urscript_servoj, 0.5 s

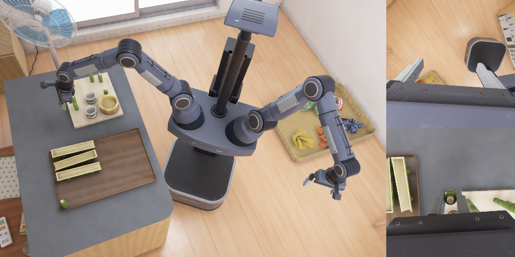R joints 61 23 -16 78 13 45 -34, 243 -730 177, 21 -23 -95, -74 -67 0, 21. L joints 40 2 0 95 -16 71 -36, 306 497 275, 0 0 -100, 0 -100 0, 110. Torso joints 536. Camera 938 -37 1509, -51 -4 -86, -27 95 12
servoj([1.0586, 0.3953, -0.2825, 1.3610, 0.2240, 0.7859, -0.5987]) # right
rq_move(207) # right
servoj([0.7030, 0.0328, 0.0053, 1.6601, -0.2827, 1.2329, -0.6324]) # left
rq_move(0) # left
set_torso([0.536])

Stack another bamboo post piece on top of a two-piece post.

servoj([1.2517, 0.4125, -0.3575, 1.2470, 0.3309, 0.8788, -0.5476]) # right
rq_move(255) # right
